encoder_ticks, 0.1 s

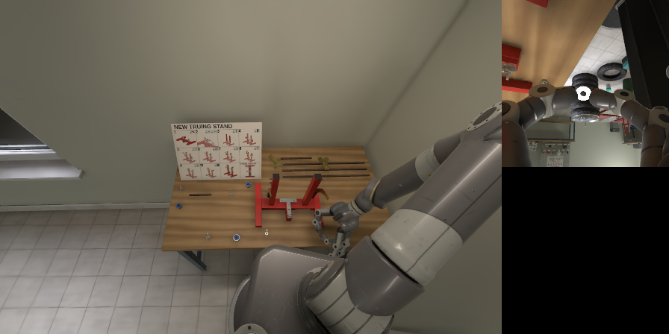R joints 37 51 11 126 -2 42 99, 316 -44 113, -35 46 -82, -83 -56 4, 12, tips 0 -20 158, 30 100 173, 0 14 160, -30 101 173. Torso joints 975. Base. Camera 9 172 981, 54 12 -83, 22 -98 0
2469,2627,2179,3478,2030,2527,3178,12,0,-20,158,30,100,173,0,14,160,-30,101,173,975,0,0,2048

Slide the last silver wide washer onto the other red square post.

2529,2705,2202,3339,1963,2765,3174,0,0,-17,157,30,100,173,0,9,157,-30,101,173,974,0,0,2048
